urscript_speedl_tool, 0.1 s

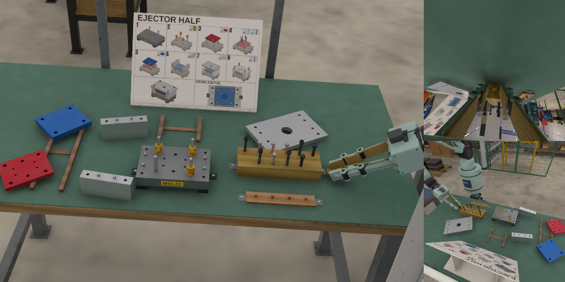R 421 1042 1190, -80 57 16, -20 0 -98, 33. Base. Camera 1069, 3 63 78, 100 -5 0

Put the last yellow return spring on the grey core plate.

speedl(in_tool([0.000, 0.000, 0.000, 0.00, 0.00, 0.00]), a=5)
rq_move(238)
set_base([0.000, 0.000, 0.00])
